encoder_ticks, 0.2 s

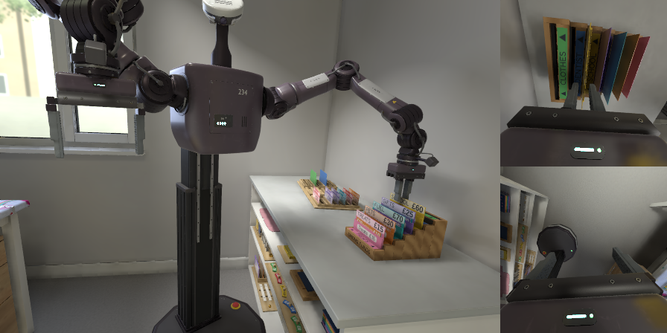R joints 18 135 -9 130 -68 40 127, 319 -383 1134, 0 0 -100, 0 -100 0, 110. L joints -45 128 8 86 -48 29 88, 474 498 950, 0 0 -100, -47 -88 0, 20. Torso joints 761. Base. Camera 820 -428 1198, -79 59 -19, 59 81 4
2250,3587,1949,3528,1273,2506,3496,110,1542,3508,2140,3027,1499,2377,3046,20,761,0,0,2048

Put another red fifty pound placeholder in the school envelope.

2251,3587,1948,3529,1273,2506,3496,110,1586,3504,2122,3040,1476,2385,3032,20,762,0,0,2048
